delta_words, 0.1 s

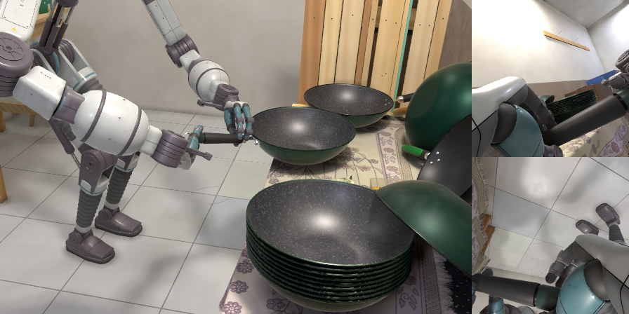R -113 676 1427, 29 -16 94, -28 93 24, 48, tips 21 23 153, 30 92 155, 6 92 155. L 22 695 1481, 10 61 -79, -39 75 53, 23, tips 22 -37 153, 30 -80 155, 6 -80 154. Base. Camera 1347, 1 46 89, 100 -2 0

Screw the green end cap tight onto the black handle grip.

R left 1 tipnear 3 cw 8 tipleft 3 open 1t500500500i500500500m500500500 L right 0 tipaway 0 close 15t500480494i500514496m500504498 B500500500
